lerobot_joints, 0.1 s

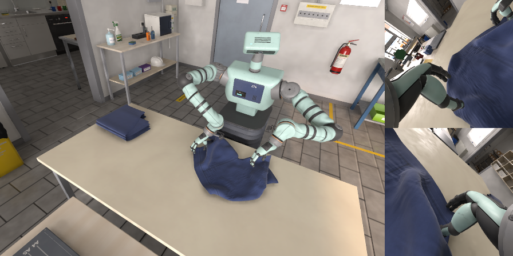R joints 102 37 -110 107 -151 96 -70, 496 -110 17, 0 0 -100, 79 -62 0, 50, tips 13 9 104, 18 70 106, 3 71 105. L joints 51 66 -33 115 88 -81 47, 520 215 133, 0 0 -100, -87 50 0, 59, tips 12 -4 105, 18 -75 105, 3 -75 105. Torso joints 210. Base. Camera 1267 248 811, -71 -38 -60, -51 86 5
{"right_j1.pos": 101.5, "right_j2.pos": 37.3, "right_j3.pos": -109.5, "right_j4.pos": 106.8, "right_j5.pos": -151.2, "right_j6.pos": 96.2, "right_j7.pos": -69.8, "right_grip.pos": 61, "right_thumb_x.pos": 12.6, "right_thumb_y.pos": 8.5, "right_thumb_z.pos": 104.4, "right_index_x.pos": 17.7, "right_index_y.pos": 70.3, "right_index_z.pos": 105.6, "right_middle_x.pos": 3.3, "right_middle_y.pos": 71.0, "right_middle_z.pos": 105.3, "left_j1.pos": 50.9, "left_j2.pos": 65.9, "left_j3.pos": -33.0, "left_j4.pos": 115.0, "left_j5.pos": 87.9, "left_j6.pos": -80.9, "left_j7.pos": 46.8, "left_grip.pos": 73, "left_thumb_x.pos": 12.5, "left_thumb_y.pos": -3.6, "left_thumb_z.pos": 104.5, "left_index_x.pos": 17.8, "left_index_y.pos": -75.1, "left_index_z.pos": 105.3, "left_middle_x.pos": 3.2, "left_middle_y.pos": -75.2, "left_middle_z.pos": 105.1, "t1.pos": 210.2, "forward.pos": 0.0, "left.pos": 0.0, "turn_left.pos": 0.0}

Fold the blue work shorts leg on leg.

{"right_j1.pos": 101.2, "right_j2.pos": 37.2, "right_j3.pos": -109.6, "right_j4.pos": 106.4, "right_j5.pos": -151.3, "right_j6.pos": 96.0, "right_j7.pos": -69.7, "right_grip.pos": 61, "right_thumb_x.pos": 12.8, "right_thumb_y.pos": 8.2, "right_thumb_z.pos": 104.4, "right_index_x.pos": 17.6, "right_index_y.pos": 70.2, "right_index_z.pos": 105.5, "right_middle_x.pos": 4.1, "right_middle_y.pos": 71.0, "right_middle_z.pos": 105.1, "left_j1.pos": 50.8, "left_j2.pos": 65.9, "left_j3.pos": -33.0, "left_j4.pos": 115.0, "left_j5.pos": 87.9, "left_j6.pos": -80.9, "left_j7.pos": 46.8, "left_grip.pos": 74, "left_thumb_x.pos": 12.5, "left_thumb_y.pos": -3.2, "left_thumb_z.pos": 104.5, "left_index_x.pos": 17.8, "left_index_y.pos": -75.3, "left_index_z.pos": 105.3, "left_middle_x.pos": 3.2, "left_middle_y.pos": -75.4, "left_middle_z.pos": 105.1, "t1.pos": 210.2, "forward.pos": 0.0, "left.pos": 0.0, "turn_left.pos": 0.0}
